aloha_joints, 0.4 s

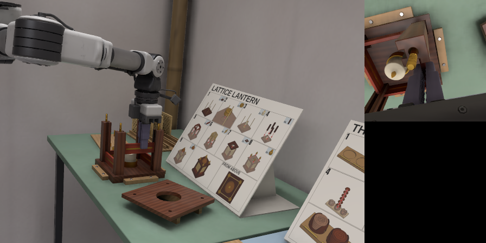R joints 87 96 -97 121 -88 82 32, 608 -188 102, -2 0 -100, 3 -100 0, 5. Torso joints 667. Base. Camera 160 -1197 420, 48 85 -22, 88 -47 9
[1.514, 1.667, -1.688, 2.111, -1.541, 1.435, 0.562, 0.04, 0.667, 0.000, 0.000, 0.000]

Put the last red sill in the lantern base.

[1.498, 1.612, -1.787, 2.096, -1.639, 1.376, 0.572, 0.00, 0.667, 0.000, 0.000, 0.000]
